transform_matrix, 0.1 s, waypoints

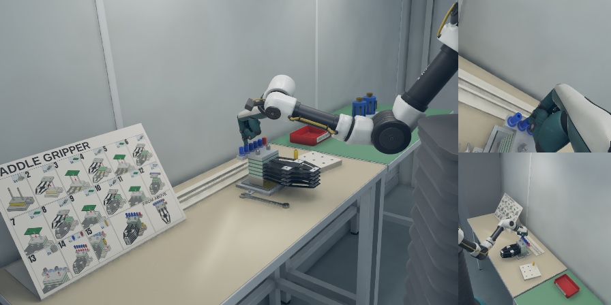R 583 -354 1003, 14 -11 -98, 77 -61 18, 0, tips 21 44 80, 17 47 124, 6 44 74, -10 40 67, -23 39 60. Base. Camera 383 853 1394, 20 -92 -33, -98 -19 -7
matrix: 0.617 0.774 0.143 0.583 0.787 -0.607 -0.114 -0.354 -0.002 0.183 -0.983 1.003; gripper: 0.000; thumb: 0.021 0.044 0.080; index: 0.017 0.047 0.124; middle: 0.006 0.044 0.074; ring: -0.010 0.040 0.067; little: -0.023 0.039 0.060
base: 0.000 0.000 0.000

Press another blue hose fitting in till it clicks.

matrix: 0.613 0.778 0.138 0.581 0.790 -0.604 -0.108 -0.353 0.000 0.175 -0.985 0.988; index: 0.017 0.048 0.125; ring: -0.010 0.040 0.066
